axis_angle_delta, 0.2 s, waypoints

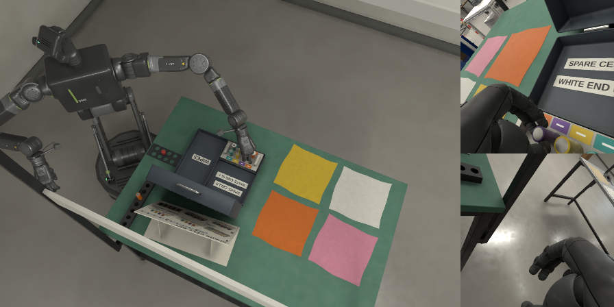R 371 -268 933, 0 0 -100, 100 0 0, 36, tips 15 21 124, 23 72 126, 6 73 126, -10 40 66, -22 39 59. L 481 635 877, 2 1 -100, -99 -15 -2, 13, tips 14 -31 125, 24 -59 125, 6 -59 125, -10 -43 56, -22 -42 51. Base. Camera 1252 338 2564, -43 12 -90, 30 95 -1

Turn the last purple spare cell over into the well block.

right position: 0.0 0.0 0.0; gripper: 3.6; thumb: 0.0 0.0 0.0; index: 0.0 0.1 0.0; ring: 0.0 0.0 0.0; little: 0.0 0.0 0.0
left position: 0.0 0.0 0.0; rotation: 0.44 -0.89 0.11 0.1; gripper: 1.4; thumb: 0.0 0.1 0.0; index: 0.0 -0.1 0.0; middle: 0.0 -0.1 0.0; ring: 0.0 0.0 0.0; little: 0.0 0.0 0.0
base: 0.0 0.0 0.0
